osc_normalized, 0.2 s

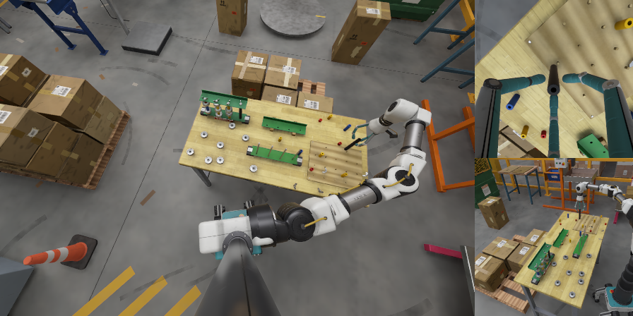R 404 -780 136, 0 0 -100, 0 100 0, 34, tips 0 -23 200, 20 12 200, -20 12 200. Base. Camera 41 -21 1047, 36 -4 -93, -13 -99 -1

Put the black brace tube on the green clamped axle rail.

[0.001, 0.001, -0.211, 0.000, 0.000, 0.000, 0.61, 0.000, 0.000, 0.000, 0.000, 0.000, 0.000, 0.000, 0.000, 0.000, 0.000, 0.000, 0.000]
